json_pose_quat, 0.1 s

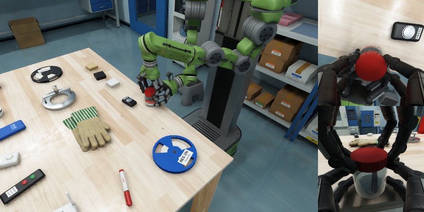R 538 -31 35, 98 -12 -18, -12 -99 -1, 54, tips 19 -38 146, 18 32 145, -18 36 145, -18 -41 147. L 542 -30 75, -1 0 -100, 25 -97 0, 45, tips 20 30 146, 18 -31 146, -18 -31 146, -18 31 145. Camera 1044 635 694, -49 -58 -65, -77 64 0
{"right": {"position": [0.538, -0.031, 0.035], "rotation": [0.036, 0.766, -0.048, 0.640], "gripper": 0.054, "thumb": [0.019, -0.038, 0.146], "index": [0.018, 0.032, 0.145], "middle": [-0.018, 0.036, 0.145], "ring": [-0.018, -0.041, 0.147]}, "left": {"position": [0.542, -0.030, 0.075], "rotation": [0.001, 0.992, 0.127, -0.003], "gripper": 0.045, "thumb": [0.020, 0.030, 0.146], "index": [0.018, -0.031, 0.146], "middle": [-0.018, -0.031, 0.146], "ring": [-0.018, 0.031, 0.145]}}

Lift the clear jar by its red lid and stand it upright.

{"right": {"position": [0.537, -0.031, 0.034], "rotation": [0.033, 0.765, -0.045, 0.641], "gripper": 0.055, "index": [0.018, 0.034, 0.145], "middle": [-0.018, 0.037, 0.145], "ring": [-0.018, -0.042, 0.147]}, "left": {"rotation": [0.001, 0.992, 0.123, -0.003], "gripper": 0.030, "thumb": [0.018, 0.003, 0.136], "index": [0.021, 0.011, 0.127], "middle": [-0.015, 0.011, 0.127], "ring": [-0.015, -0.010, 0.127]}}
